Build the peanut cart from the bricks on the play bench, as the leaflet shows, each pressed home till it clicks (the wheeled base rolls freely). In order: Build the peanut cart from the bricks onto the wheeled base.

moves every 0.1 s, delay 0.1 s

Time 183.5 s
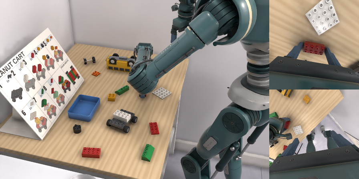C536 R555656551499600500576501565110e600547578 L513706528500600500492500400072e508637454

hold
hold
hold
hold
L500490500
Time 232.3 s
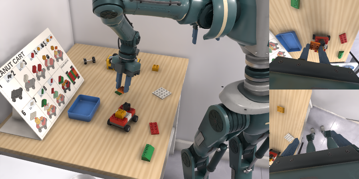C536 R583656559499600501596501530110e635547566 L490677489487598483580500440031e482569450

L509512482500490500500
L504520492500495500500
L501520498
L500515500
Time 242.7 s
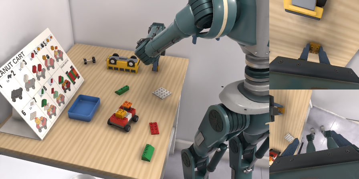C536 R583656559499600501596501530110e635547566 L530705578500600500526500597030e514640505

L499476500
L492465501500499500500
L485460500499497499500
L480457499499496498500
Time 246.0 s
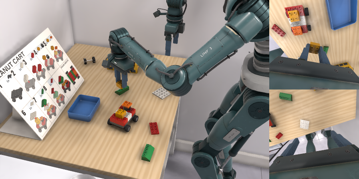C536 R541656539499600500536500593110e569547585 L488678501502600501434500575030e534633444

B506491535
B504493526
B502496517
hold
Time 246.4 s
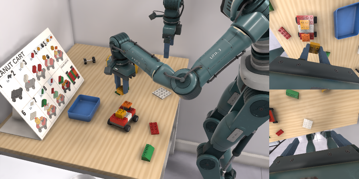C536 R538656535499600500527500596110e560547583 L489678492502600501427500569030e541633439

hold
hold
hold
L500498487500495500500
L499495473499490501500
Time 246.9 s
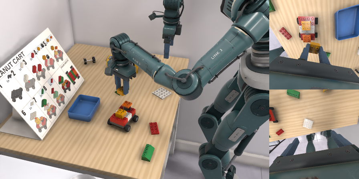C536 R538656535499600500527501596110e560547583 L489678491502600501427500568030e542633439

L499493461499487501500
L499494457499485501500
L499506468499488500500
L499517483500494500500
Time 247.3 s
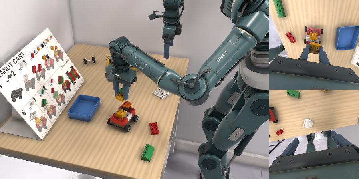C536 R538656535499600500527501596110e560547583 L489675476500600500416500554030e547631429

L500520494
L500515498
L500508500
hold
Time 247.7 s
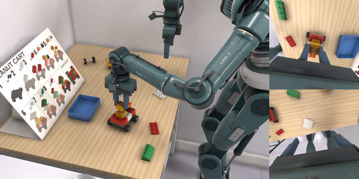C536 R538656535499600500527501596110e560547583 L489682472500600500413500549030e549633427

hold
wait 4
L499503503499500500500
L498506505
L498508504
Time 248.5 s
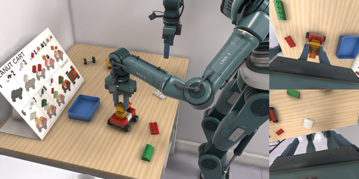C536 R538656535499600500527501596110e560547583 L489683472500600500413500549030e549633428

L498507501
hold
L500502500
hold
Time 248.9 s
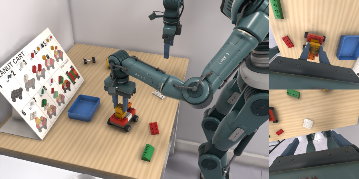C536 R538656535499600500527501596110e560547583 L488686473500600499413501550030e549634430

hold
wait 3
L500500499500501500500
hold
L500501500
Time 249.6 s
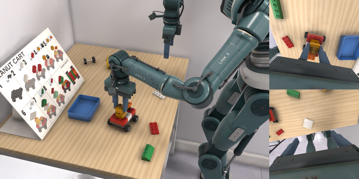C536 R538656535499600500527501596110e560547583 L488686473500600499413500550030e549634429

L500502500
L500502500
L500502500
L500504500
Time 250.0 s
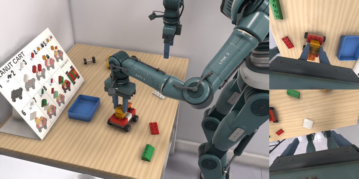C536 R538656535499600500527501596110e560547583 L488687473500600499414500550030e549634429

L500507500
L500509500
L500510500
L500510500500500501500
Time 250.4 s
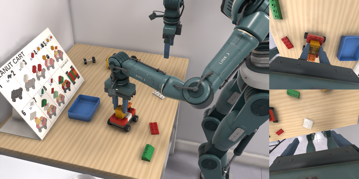C536 R538656535499600500527501596110e560547583 L488688473500600499413500550030e549634430

L500511501
L500512500500500500500
L500512500501500499500
hold
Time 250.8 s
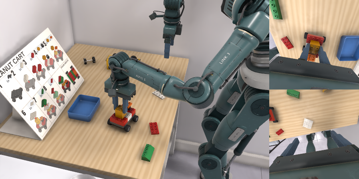C536 R538656535499600500527501596110e560547583 L488688473500600500413500550030e549634430

L500512501500500500500
hold
hold
hold
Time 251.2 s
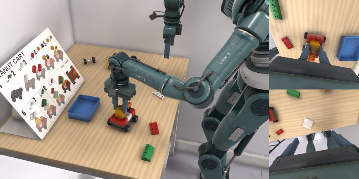C536 R538656535499600500527501596110e560547583 L488688473500600500413500550030e549634430

L500507500
L500504500
L500502500
L500501500500500500514
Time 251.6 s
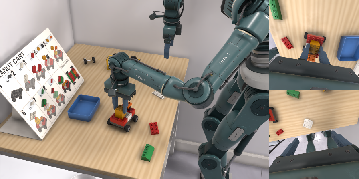C536 R538656535499600500527501596110e560547583 L488688473500600500413500550030e549634430

hold
hold
hold
hold
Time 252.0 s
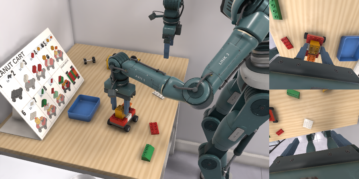C536 R538656535499600500527501596110e560547583 L488688473500600500413500550044e549635430

hold
L500489500
L501479502500500500540
L503476508500500500540
L507480515500500500540e495496502
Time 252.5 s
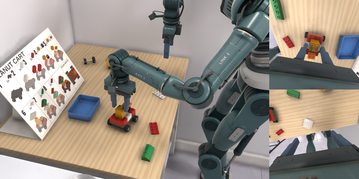C536 R538656535499600500527501596110e560547583 L488684473500600500413500550048e549634429

L509487518
L509495515
L506499510
hold
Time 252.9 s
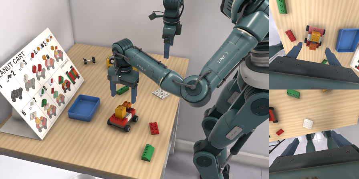C536 R538656535499600500527501596110e560547583 L491678480500600500413500550084e547633430

hold
hold
B500502497
B499507487
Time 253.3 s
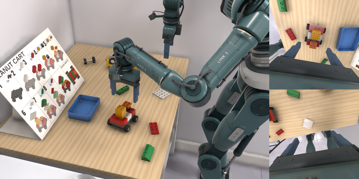C536 R538656535499600500527501596110e560547583 L492678481500600500414500550088e547633431

B497514474
B496521461
B495527450
B495531443
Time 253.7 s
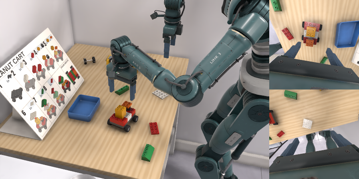C536 R539656536499600500535501594110e564547582 L489677486500600500418500558088e541633431

B495534438
B495535437
B495532440
B496529446
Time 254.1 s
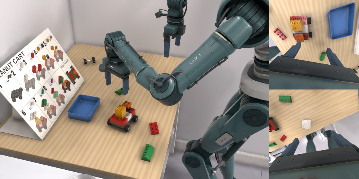C536 R542656536499600500551501586110e575547577 L483678496500600500430500571088e525633433

B497524455
B497518466
B498511479
hold
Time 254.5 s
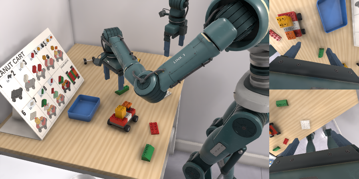C536 R544656537499600500562501579110e582547573 L481678504500600500439500580088e513633437

hold
L510503506501499498500 B500500500
L522507511503499497500
L534511517504499495500
